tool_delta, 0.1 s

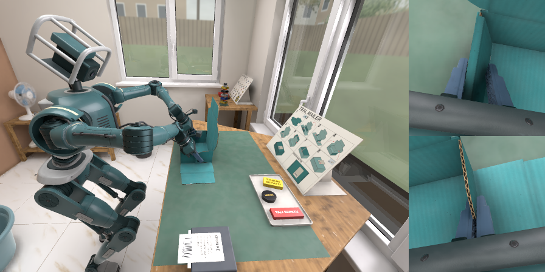R -2 525 788, 58 81 6, 11 -1 -99, 2. L -29 505 1018, 59 80 11, 9 7 -99, 28. Base. Camera 1329, 1 44 90, 100 -3 0

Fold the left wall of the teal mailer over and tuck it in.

R497497503500500499498 L496490508500498499490
